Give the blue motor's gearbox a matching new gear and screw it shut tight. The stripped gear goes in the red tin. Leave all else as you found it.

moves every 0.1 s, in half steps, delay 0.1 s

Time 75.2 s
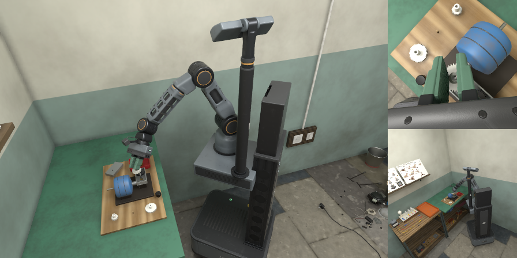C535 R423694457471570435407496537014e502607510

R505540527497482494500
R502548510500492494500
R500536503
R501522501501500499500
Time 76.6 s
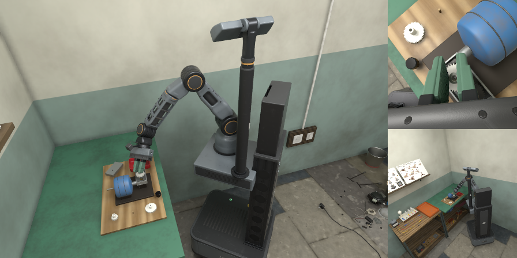C535 R424707462481570431403500526014e492613511

R500530500
R500524500
R500516500
hold
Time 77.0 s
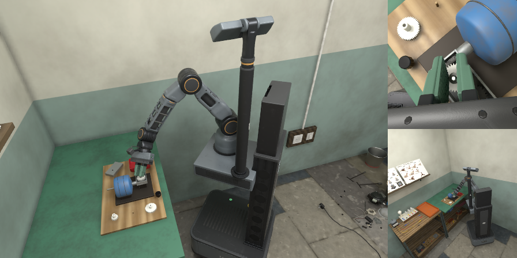C535 R424713462481570431403500526014e489615510

hold
R500502500500500500540
R500502500500500500540
R500502500500500500540
R500502500500500500540
R500502500500500500540
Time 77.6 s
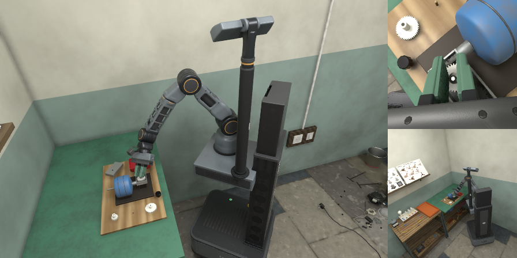C535 R424713462481569430403500526015e489615510

R500500500500500500540
hold
hold
hold
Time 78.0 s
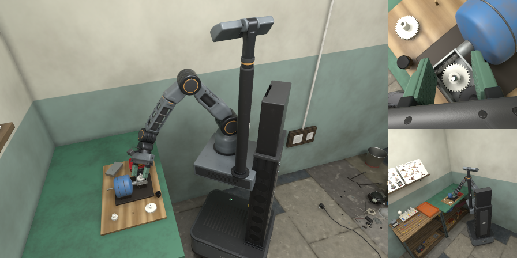C535 R424714462482569430403500526054e488615510

hold
R500496500
R500480500
R499462501
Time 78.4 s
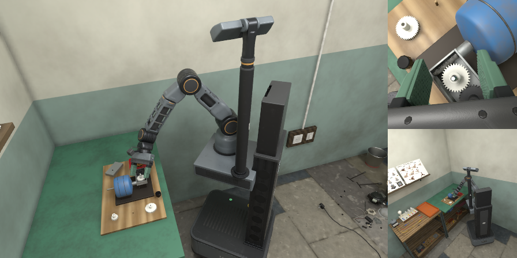C535 R424712462481569430403500526060e489615510

R493442507
R481434515
R454454531500502500500
R429486549
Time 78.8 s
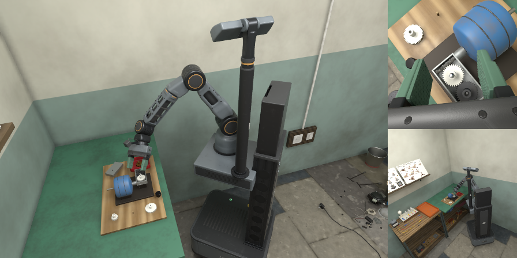C535 R419700465481570431404500526060e493612513

R414508559500504500500
R411512562500504500500
R411514562500504500500
R413516561500504500500
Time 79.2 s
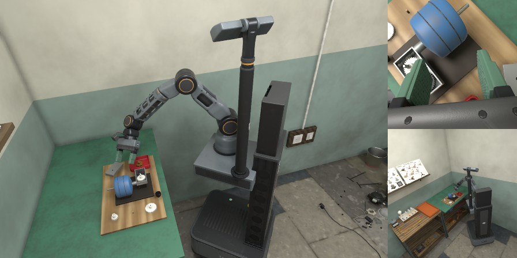C535 R403702477480570431404500528060e485618516

R415520558499504501500
R420524556499504501500
R432540549500504500500
R447554535
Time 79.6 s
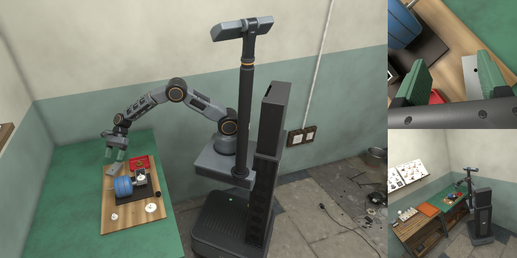C535 R384708490478569431405501531060e470633523

R471552519
R487538507
R497522503
R499514501
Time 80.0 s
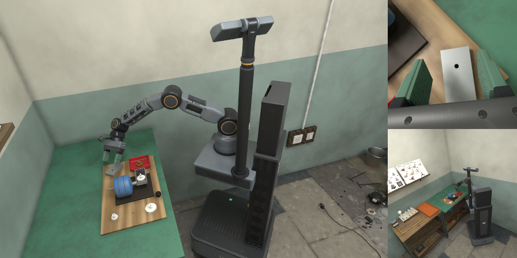C535 R380717493478569431405501531060e466641524

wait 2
R501500499
hold
R500502500500500500506
R500512500
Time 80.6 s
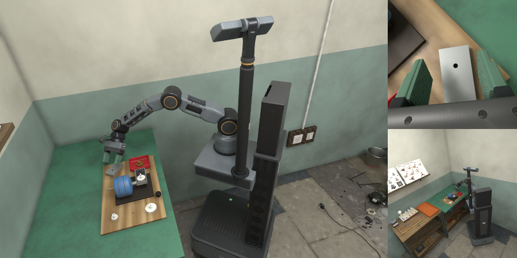C535 R380718493478569432405500531060e465642524

R500526500
R500538500
R500542500
R500536500
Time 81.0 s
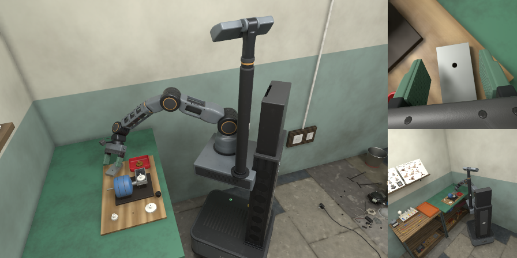C535 R380724493478569432405500531066e463645524

R501526501
R501514501
R500508500
hold
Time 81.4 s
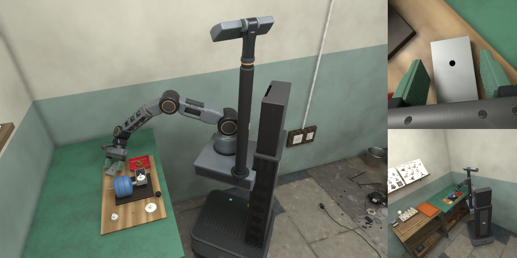C535 R380729493478569432405500531066e462647524

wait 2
R500500500500500500460
R500500500500500500460
R500500500500500500460
hold
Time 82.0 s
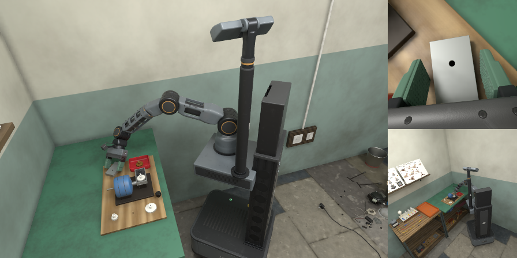C535 R380729493478569432405500531065e462648524

R501500501500500500460
R501500501500500500490
R500500500500500500490
R500500500500500500490
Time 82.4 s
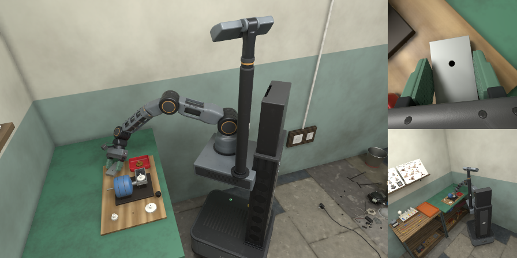C535 R380729493478569432405500531050e462648524

R500490500
R500472500
R504444498500498500500
R511420497500496500500
R532412492500488500500
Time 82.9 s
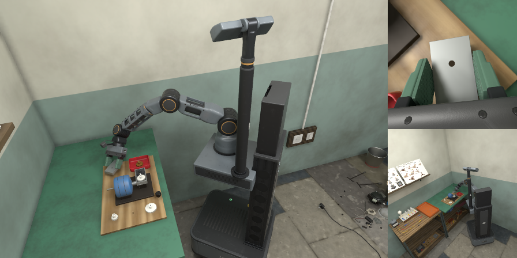C535 R381721493478569431405500531050e465641524

R560422483500478500500
R583440476500470500500
R595458472500466500500
R602470465500462500500
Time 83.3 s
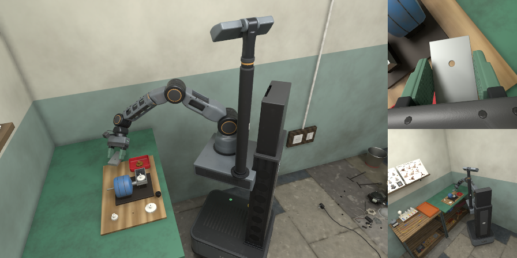C535 R394706489489569429401500515050e475627522

R601478457500462500500
R592484446500462497500
R582492434500464497500
R570502429500468500500
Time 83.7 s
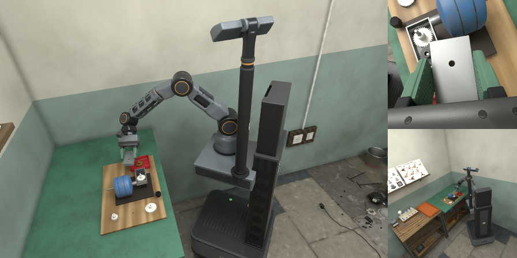C535 R412702481506569428400500491050e481621519

R557514433500474500500
R538522451500482500500
R518530475500490500500
R504528496
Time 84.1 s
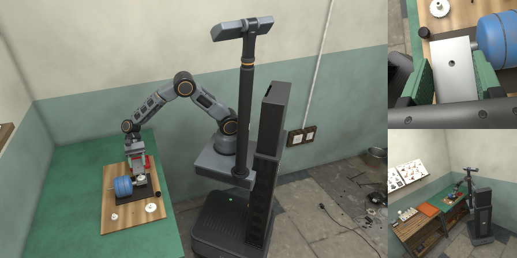C535 R424705467520570431404500472050e482620512

R500518503
R499508501
R500502500
R500500500
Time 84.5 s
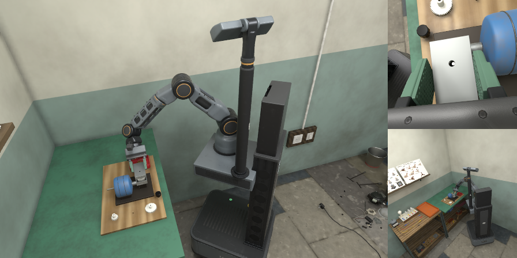C535 R425708467521570431404500471050e481621512

R501500499
hold
R500504500
R500510500
R500514500
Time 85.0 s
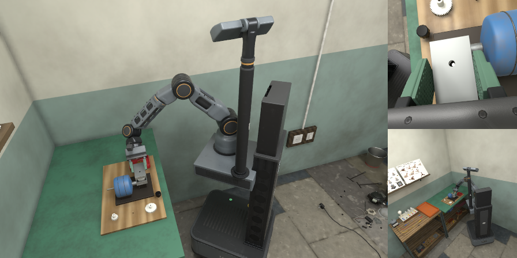C535 R425709467521570431404500471050e480622512

R500516500
R501516501
R501518501
R500514500
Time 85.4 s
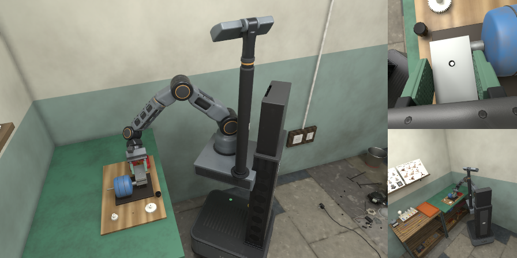C535 R425712466521570431404500471050e479623512

hold
R501502501500500500500
hold
hold
R500502500500500500513
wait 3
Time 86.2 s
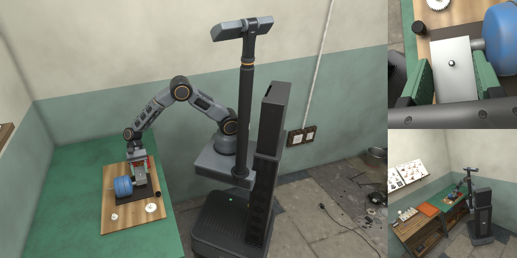C535 R425713467520569431404500472050e479624512

hold
hold
hold
hold
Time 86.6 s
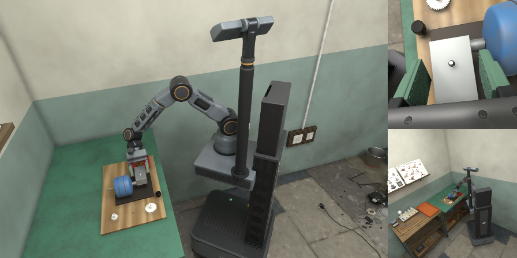C535 R425714466520569431404500471063e479624512

R500488500
R501468501
R504454498503494500500
R511448494509486503500
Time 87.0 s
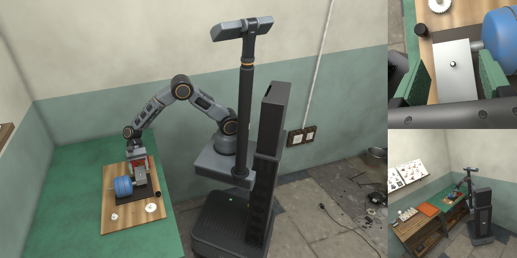C535 R425709467521570431404500471063e480622512

R518460487514480505500
R525480482517472508500
R525498482519468509500
R525504482520468511500
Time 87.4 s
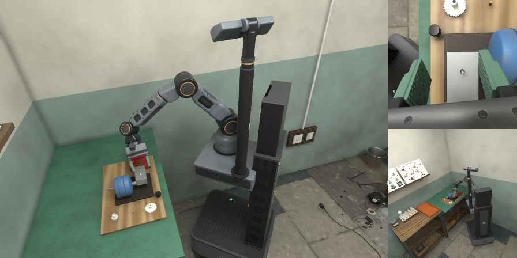C535 R429703464528577443411500455063e485619510

R526502484519468512500
R526502484519468512500
R525502482517468514500
R524502481516468515500
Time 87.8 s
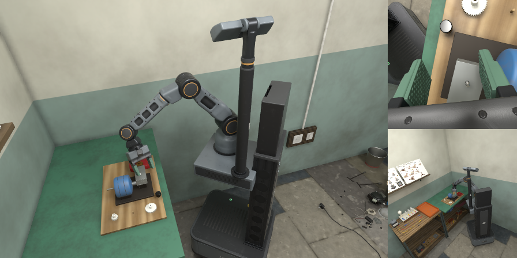C535 R435704460532588464426500433063e488617504

R524502481516468515500
R522502482515468517500
R522502482513468518500
R524500484512468519500
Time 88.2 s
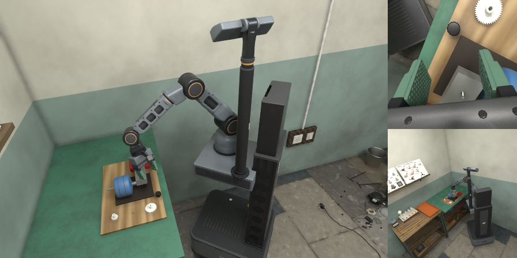C535 R440704456527594481444500417063e492615499

R524500481512468519500
R521500481511468521500
R521508481509468520500
R518518484506468520500
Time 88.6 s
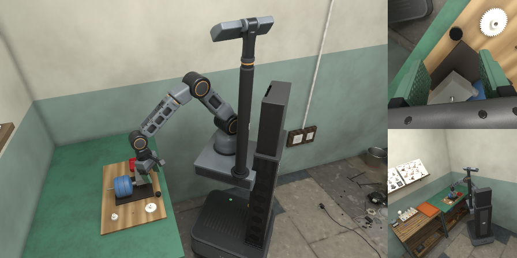C535 R445705452515599494465500406063e498613496

R512538487506470520500
R507560490505472518500
R504566496503478514500
R501556499502486510500
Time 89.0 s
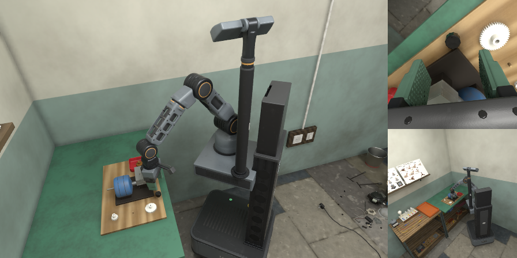C535 R446716450503600500485500401063e498615492

R500536500500494506500
R500520500500496503500
R499508501
R500502500
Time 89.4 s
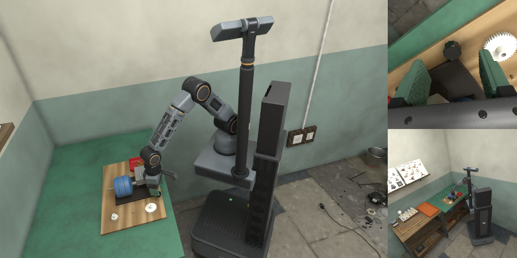C535 R446721449500600500489500401063e497616491

hold
R500500500
hold
R500506500500500500477
R500518500
R500528500
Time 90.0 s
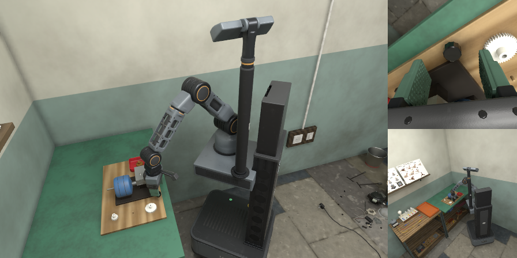C535 R446723449500600500489500401063e496617490

R500534500
R500534500
R500528500
R501520501
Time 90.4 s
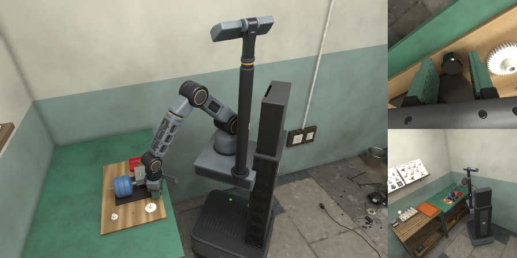C535 R446730449500600500489500401040e493620488

R501512501
R500508500
hold
hold
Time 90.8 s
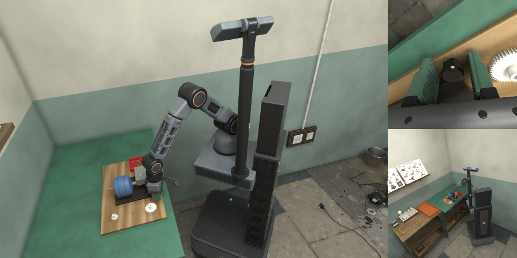C535 R446732449500600500489500401040e493621487

hold
R500498500500500500460
hold
hold
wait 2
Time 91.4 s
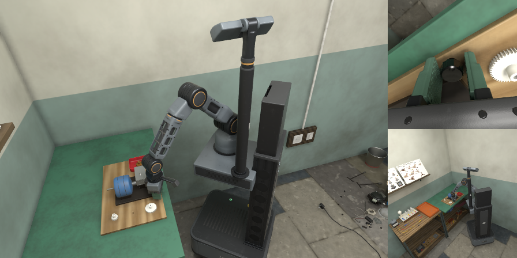C535 R446731449500600500489500401025e493621487

hold
R499490501
R501470501
R501442501
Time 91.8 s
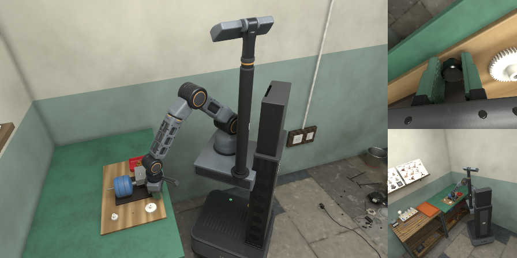C535 R446730449500600500489500401025e494620488

R500414500
R493398504
R486396512500498500500
R465416528500494500500
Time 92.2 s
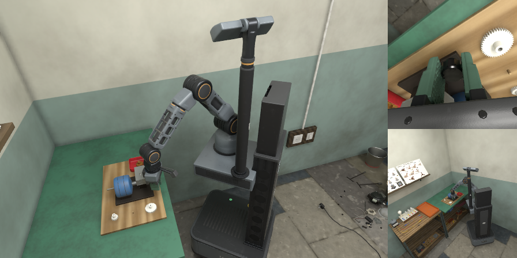C535 R446712450500600500489500401025e501612495

R438448548500488500500
R420480562500486500500
R417498562501486501500
R436512550501490501500
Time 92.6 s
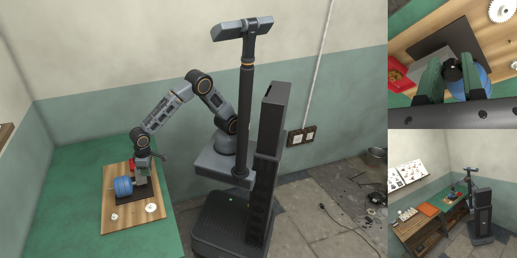C535 R434702459500600499496499400025e498612499

R463524528501494501500
R483526512
R494518503
R499510501500500500500
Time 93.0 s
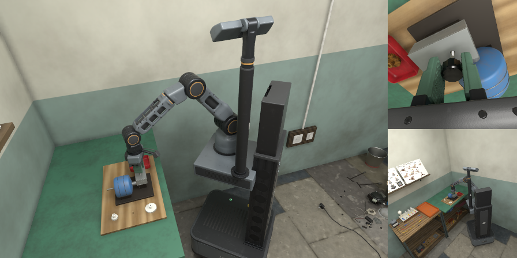C535 R425706466500600500501500400025e492616500

hold
hold
hold
R501504499
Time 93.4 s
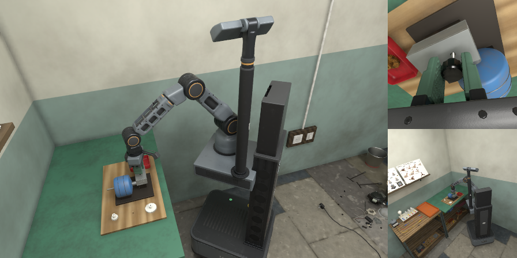C535 R425707466500600500501500400025e491616500

R501510499
R500514500
R499512501
R499512501
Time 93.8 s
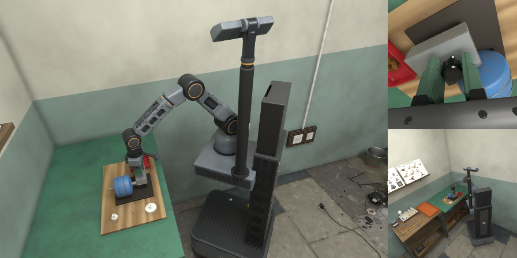C535 R425709466500600500501500400025e491617499

R501512501500504500500
R500508503500526500500
R500508503500554500500
R500508503500582500500
